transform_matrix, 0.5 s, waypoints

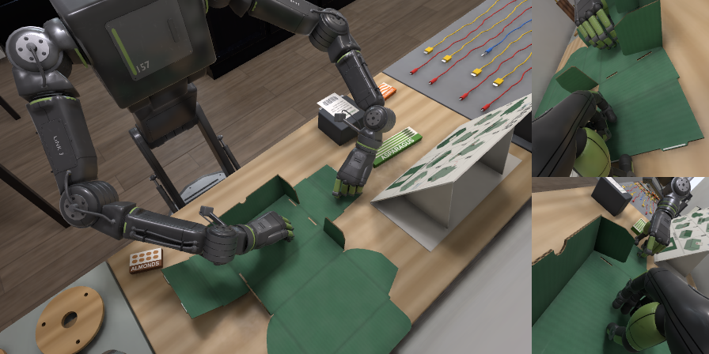R 479 6 21, -1 17 -99, -4 98 17, 20, tips 15 29 124, 21 64 126, 4 64 125, -12 65 122, -28 67 109. L 486 259 -1, 2 -7 -100, -28 96 -7, 31, tips 16 -15 107, 16 -78 107, 6 -44 75, -10 -40 66, -21 -39 59. Base. Camera 819 -171 807, -52 28 -81, 60 80 -10
right matrix: -0.999 -0.041 -0.013 0.479 -0.042 0.985 0.168 0.006 0.006 0.168 -0.986 0.021; gripper: 0.020; thumb: 0.015 0.029 0.124; index: 0.021 0.064 0.126; middle: 0.004 0.064 0.125; ring: -0.012 0.065 0.122; little: -0.028 0.067 0.109
left matrix: -0.959 -0.281 0.022 0.486 -0.282 0.957 -0.069 0.259 -0.002 -0.072 -0.997 -0.001; gripper: 0.031; thumb: 0.016 -0.015 0.107; index: 0.016 -0.078 0.107; middle: 0.006 -0.044 0.075; ring: -0.010 -0.040 0.066; little: -0.021 -0.039 0.059
base: 0.000 0.000 0.000

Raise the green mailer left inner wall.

right matrix: -0.999 -0.044 -0.015 0.477 -0.046 0.984 0.174 0.006 0.008 0.175 -0.985 0.006; gripper: 0.026; thumb: 0.011 0.023 0.125; index: 0.021 0.065 0.126; little: -0.027 0.067 0.109
left matrix: -0.959 -0.263 0.101 0.487 -0.282 0.895 -0.346 0.257 0.000 -0.361 -0.933 0.011; gripper: 0.030; thumb: 0.016 -0.016 0.107; middle: 0.007 -0.044 0.074
